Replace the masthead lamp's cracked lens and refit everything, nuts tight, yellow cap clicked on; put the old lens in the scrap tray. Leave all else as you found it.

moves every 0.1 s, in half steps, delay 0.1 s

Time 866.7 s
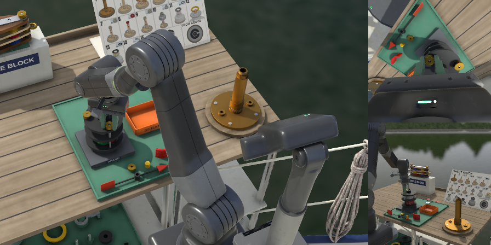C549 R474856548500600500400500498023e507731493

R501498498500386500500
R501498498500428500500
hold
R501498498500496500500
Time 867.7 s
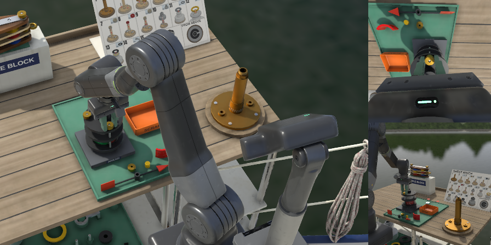C549 R474856548500600500416500446031e507731493

hold
R503498499500508500500
R503498499500550500500
R501500498500596500500
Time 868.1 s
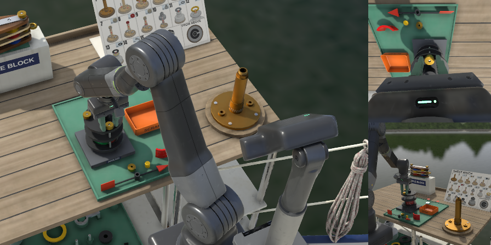C549 R474856548500600500409500459031e507731493

R501500498499616502500
R501498498499620502500
R503498499500622500500
R501498498500622500500
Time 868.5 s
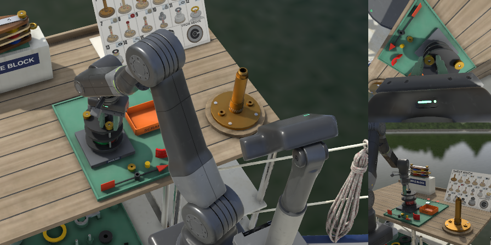C549 R474856548500600500410500544031e507731493

R501498498500620500500
R502498497500620500500
R504500498500622500500
R503500499500622500500
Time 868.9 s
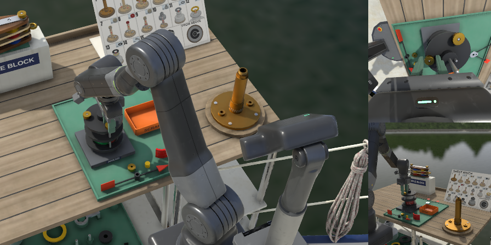C549 R474856548500600500479500598031e507730493

R501498498500622500500
R501498498500620500500
R501498498499620502500
R503498499499622502500
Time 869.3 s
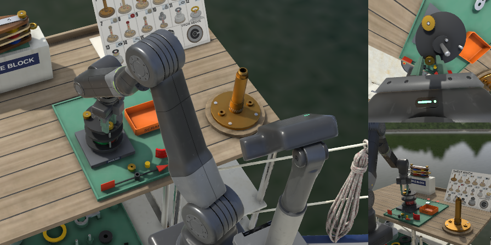C549 R474856548500600500571500570031e507730493

R503498499500622500500
R501500498500622500500
R501500498500622500500
R501498498499620502500
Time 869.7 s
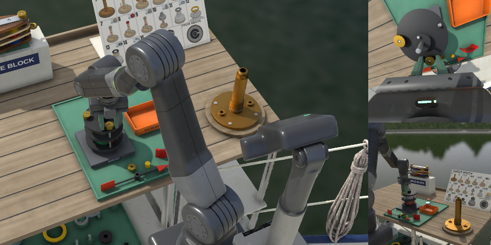C549 R474856548500600500599500488031e507731493

R501498498499620502500
R501498498500622500500
R502498497500622500500
R501498498500620500500
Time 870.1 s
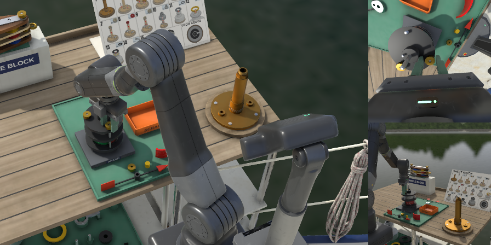C549 R474856548500600500561500421031e507731493

R503498499500620500500
R503500499500622500500
R501498498502622501500
R501498498502614501468
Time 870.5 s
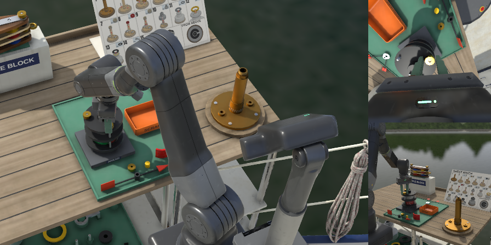C549 R474856548500600500477500403031e507731493

R502498497500572500500
R504500498500526500500
hold
R501498498
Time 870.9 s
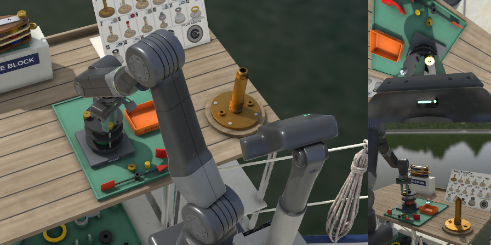C549 R474856548500600500447500415023e507731493

hold
R501498498500492500500
R501498498500450500500
R501498498500404500500
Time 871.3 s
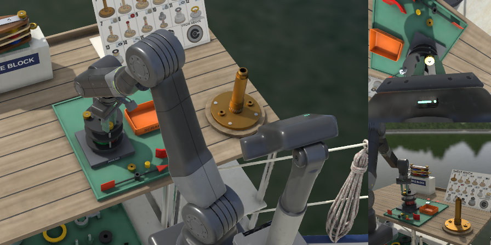C549 R474856548500600500461500408023e507731493

R501498498500384500500
R501498498500380500500
R503498499500378500500
R503498499500378500500
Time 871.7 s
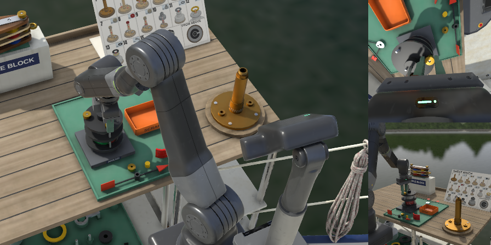C549 R474856548500600500546500411023e507730493

R503498499500380500500
R501498498500380500500
R500498500500378500500
R500498500500378500500
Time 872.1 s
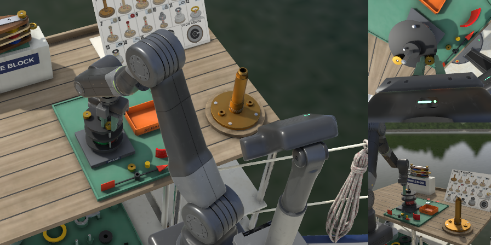C549 R474856548500600500600500491023e507731493

R500498500502378501500
R500498500502378501500
R500498500502378501500
R500498500502378501500
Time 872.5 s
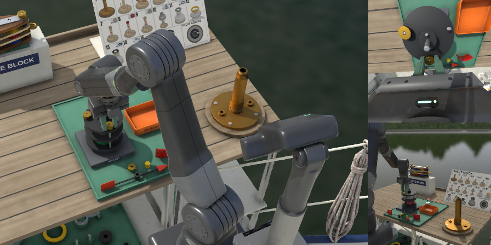C549 R474856548500600500576500564023e507731493

R500498500502380501500
R500498500502380501500
R500498500502378501500
R500498500502378501500
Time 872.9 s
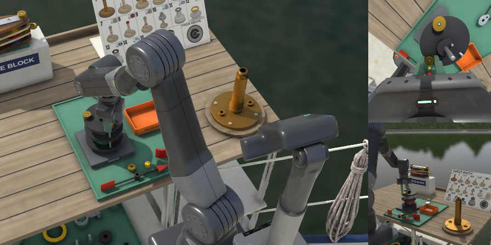C549 R474856548500600500486500599023e507731493

R500498500502378501500
R500498500502378501500
R501498498502378501500
R501498498502380501500
